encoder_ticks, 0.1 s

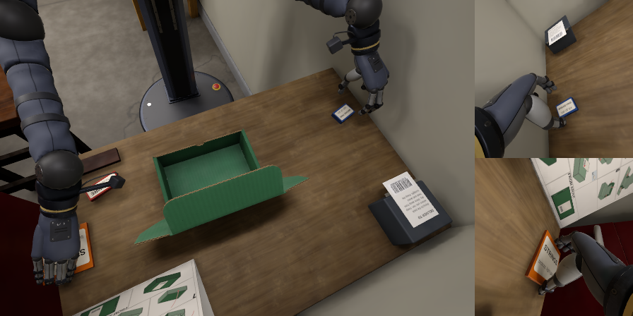R joints 36 18 -24 48 -16 -45 18, 682 -402 14, 4 -55 -83, 100 -2 6, 96, tips 14 -13 123, 21 104 125, 4 99 125, -12 97 122, -28 97 106. L joints 12 18 9 92 9 -70 11, 557 397 78, 1 -1 -100, -95 -33 0, 66, tips 15 -6 124, 24 -87 126, 7 -87 125, -10 -40 66, -21 -39 59. Torso joints 803. Base. Camera 829 -73 631, -35 18 -92, 35 94 5
2454,2255,1775,2593,1865,1536,2250,96,14,-13,123,21,104,125,4,99,125,-12,97,122,-28,97,106,2182,2252,2150,3099,2155,1252,2177,66,15,-6,124,24,-87,126,7,-87,125,-10,-40,66,-21,-39,59,803,0,0,2048

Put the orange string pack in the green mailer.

2444,2281,1775,2602,1911,1572,2201,84,14,-5,125,21,100,126,4,98,125,-12,96,122,-28,97,106,2183,2252,2149,3098,2154,1252,2177,66,15,-6,124,24,-87,126,7,-88,125,-10,-40,66,-21,-39,59,803,0,0,2048
